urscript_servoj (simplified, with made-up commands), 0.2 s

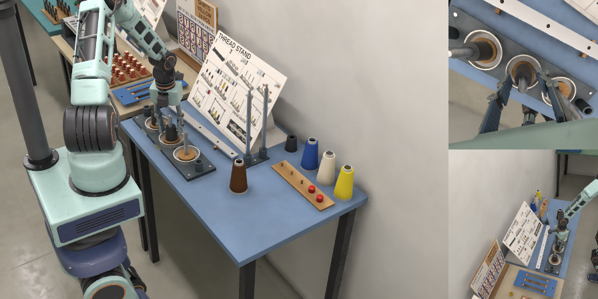R joints -65 52 -23 101 38 29 -30, 382 383 70, 6 6 -100, 75 -67 0, 54. Torso joints 436. Base. Camera -187 -1024 1151, 38 69 -62, 87 -49 0
servoj([-1.1335, 0.9138, -0.3975, 1.7665, 0.6629, 0.5077, -0.5305])
rq_move(155)
set_torso([0.436])
set_base([0.000, 0.000, 0.0000])

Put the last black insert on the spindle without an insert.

servoj([-1.1322, 0.9128, -0.3960, 1.7692, 0.6635, 0.5055, -0.5324])
